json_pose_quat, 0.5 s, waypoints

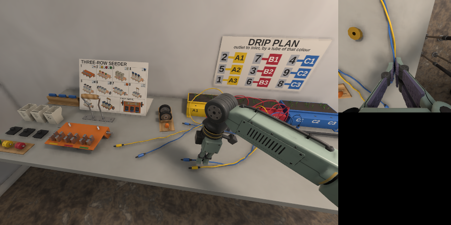R 588 -59 63, 0 7 -100, -100 -8 -1, 3. Base. Head 9 38. Camera 241 14 549, 78 12 -62, 16 -99 0
{"arm": {"position": [0.588, -0.059, 0.063], "rotation": [0.027, -0.735, 0.677, 0.024], "gripper": 0.003}, "base": [0.000, 0.000, 0.000], "head": [0.158, 0.664]}

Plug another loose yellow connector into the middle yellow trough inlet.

{"arm": {"position": [0.589, -0.059, 0.064], "rotation": [0.026, -0.735, 0.677, 0.025], "gripper": 0.000}}
